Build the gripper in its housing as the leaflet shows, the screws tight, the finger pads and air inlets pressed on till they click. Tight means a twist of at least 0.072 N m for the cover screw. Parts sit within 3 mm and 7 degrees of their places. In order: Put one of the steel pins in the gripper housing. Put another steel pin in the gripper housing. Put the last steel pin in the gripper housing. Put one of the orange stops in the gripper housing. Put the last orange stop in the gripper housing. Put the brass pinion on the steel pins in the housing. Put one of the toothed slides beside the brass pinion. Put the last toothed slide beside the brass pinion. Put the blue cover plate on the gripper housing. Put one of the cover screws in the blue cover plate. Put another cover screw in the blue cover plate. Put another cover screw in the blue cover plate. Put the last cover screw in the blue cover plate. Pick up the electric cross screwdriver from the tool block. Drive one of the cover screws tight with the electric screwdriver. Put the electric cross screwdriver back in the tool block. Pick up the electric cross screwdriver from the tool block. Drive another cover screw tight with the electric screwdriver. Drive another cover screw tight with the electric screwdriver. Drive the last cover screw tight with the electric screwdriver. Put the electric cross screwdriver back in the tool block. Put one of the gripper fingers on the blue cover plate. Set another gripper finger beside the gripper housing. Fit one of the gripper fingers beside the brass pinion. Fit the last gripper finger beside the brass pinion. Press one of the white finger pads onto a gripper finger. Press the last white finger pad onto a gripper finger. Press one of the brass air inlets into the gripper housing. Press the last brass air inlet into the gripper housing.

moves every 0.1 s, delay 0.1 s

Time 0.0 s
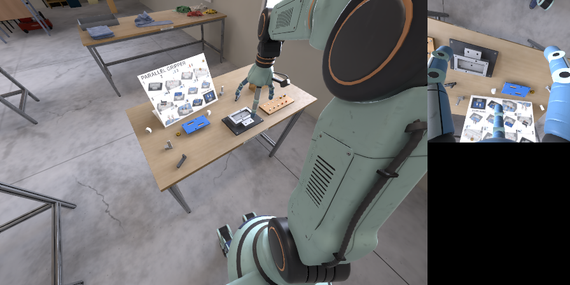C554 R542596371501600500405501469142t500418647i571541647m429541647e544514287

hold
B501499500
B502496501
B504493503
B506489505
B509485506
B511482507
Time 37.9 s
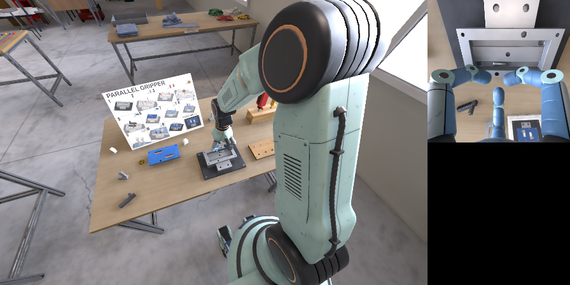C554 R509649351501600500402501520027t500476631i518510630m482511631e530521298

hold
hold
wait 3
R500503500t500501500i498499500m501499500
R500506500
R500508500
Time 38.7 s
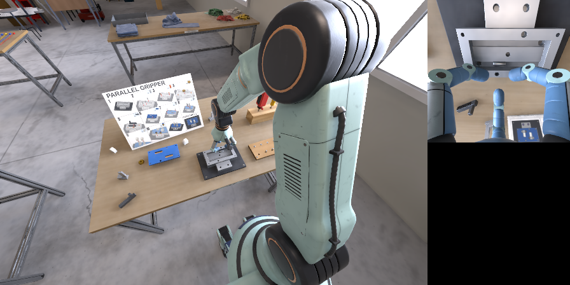C554 R509650351501600500402501520033t500476632i521512633m479512633e529522299

R499509500500501501500
R499509500
R500508501
hold
R500501500
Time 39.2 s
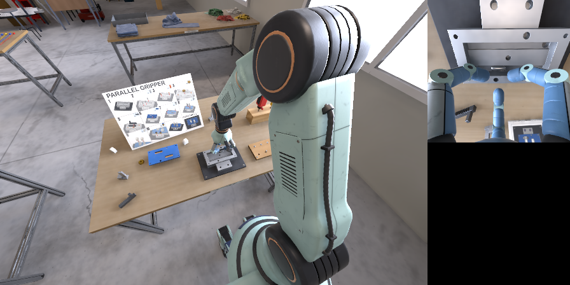C554 R509655351500600500402500521031t500476632i520512633m480512633e529524301

hold
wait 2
R500502500500499500500
R500504500
R500505500
R500505500
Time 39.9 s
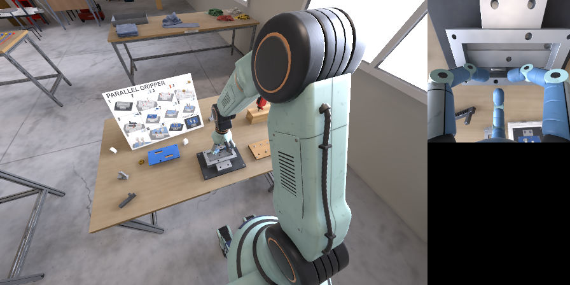C554 R509656351500600500402500520031t500476632i520512633m480512633e528524302

R500505500
R500505500
R500505500
R500504500
hold
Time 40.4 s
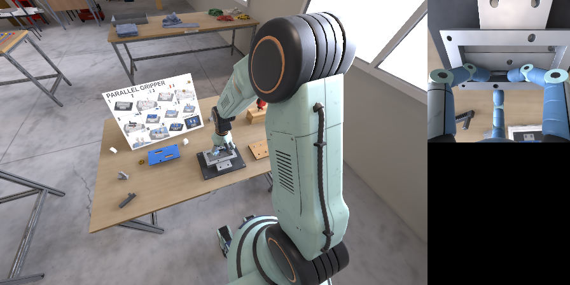C554 R509659351500600500402500520030t500477632i520512633m480512633e528526304

hold
Rt500500501
hold
hold
R500501500
R500502500t500499500
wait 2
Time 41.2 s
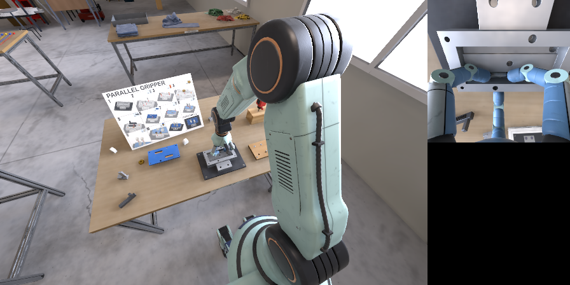C554 R509659351500600500402500520030t500477632i520511632m480512633e527526304

Rt500504500i496498500m504498500
hold
Rt500505500i496498500m504498500
Rt500499500i500499500m501499500
Rt500501499i497498498m503498498
Rt500502498i496497497m505497497
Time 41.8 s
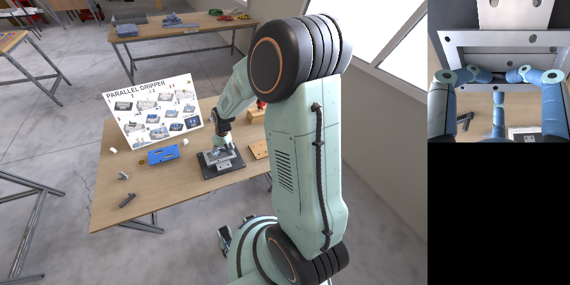C554 R509659351500600500402500520024t500480633i517510633m482511633e527526304

hold
hold
R500499500t500502499i497498498m503498498
R500498500
R500497500
R500496500
